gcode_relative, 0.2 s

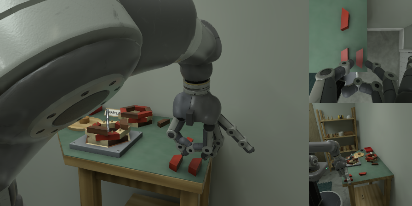R 499 -181 60, 24 7 -97, 26 -96 0, 30, tips 0 -30 176, 30 126 155, 0 22 178, -30 -25 119. Camera -18 -446 336, 76 60 -25, 62 -78 1

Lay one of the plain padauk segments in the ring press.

G91 G1 X0.0 Y-1.5 Z-2.3 A0.0 B0.0 C0.0 S30.0
